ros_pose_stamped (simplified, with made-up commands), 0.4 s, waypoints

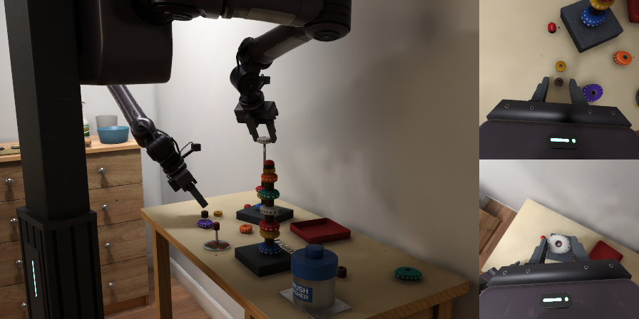R 500 -33 1010, 54 19 -82, 33 -94 0, 46. L 371 113 813, 51 -24 -83, -43 -90 0, 40. Base. Camera -467 -968 1214, 67 72 -20, 73 -68 -2
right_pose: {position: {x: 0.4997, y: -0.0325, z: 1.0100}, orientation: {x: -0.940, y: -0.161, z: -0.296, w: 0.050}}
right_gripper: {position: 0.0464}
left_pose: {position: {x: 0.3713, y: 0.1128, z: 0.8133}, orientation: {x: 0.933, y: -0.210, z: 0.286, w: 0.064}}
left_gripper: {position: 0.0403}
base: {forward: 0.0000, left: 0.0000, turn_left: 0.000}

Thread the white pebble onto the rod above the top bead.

right_pose: {position: {x: 0.4990, y: -0.0328, z: 0.9871}, orientation: {x: -0.940, y: -0.161, z: -0.296, w: 0.050}}
right_gripper: {position: 0.0367}
left_pose: {position: {x: 0.3711, y: 0.1128, z: 0.8133}, orientation: {x: 0.933, y: -0.210, z: 0.286, w: 0.064}}
base: {forward: -0.0001, left: -0.0002, turn_left: 0.000}
